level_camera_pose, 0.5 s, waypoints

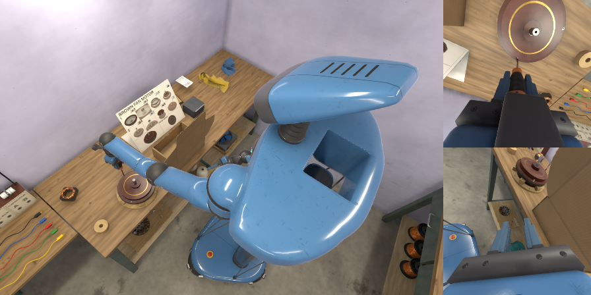R 82 1252 670, -82 55 -18, -50 -52 69, 30. L -414 1180 646, -1 100 1, -35 0 -94, 30. Base. Camera 1380, 9 83 56, 99 -11 0
R520813417418555482450448569030 L397795411499600501465500406030 B500500500

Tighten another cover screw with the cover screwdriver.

R520813418418555482450447568030 L396794411499600501535501406000
